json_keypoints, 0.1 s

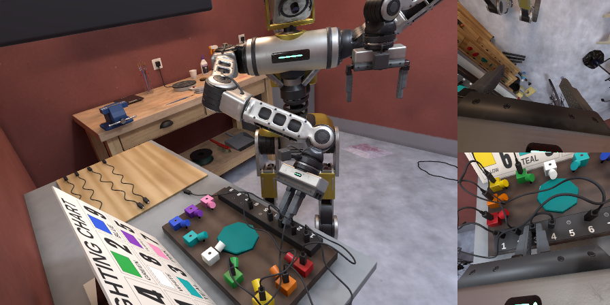R 537 -11 66, 57 -42 -70, -59 -81 0, 11. L 262 218 260, 0 0 -100, 0 100 0, 110. Base. Camera 1038 44 524, -84 -27 -47, -23 96 -15
{"right": {"points": [468.7, 38.9, 150.9, 546.4, 1.0, 66.4, 528.3, -23.9, 66.4]}, "left": {"points": [262.2, 218.4, 380.0, 262.2, 283.5, 260.0, 262.1, 153.5, 260.0]}, "base": [0.0, 0.0, 0.000]}

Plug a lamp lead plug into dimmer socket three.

{"right": {"points": [467.5, 39.8, 152.9, 548.5, 6.2, 68.3, 523.9, -27.5, 68.4]}, "left": {"points": [261.8, 218.6, 380.0, 261.8, 283.6, 260.0, 261.8, 153.6, 260.0]}, "base": [-0.1, 0.0, 0.000]}
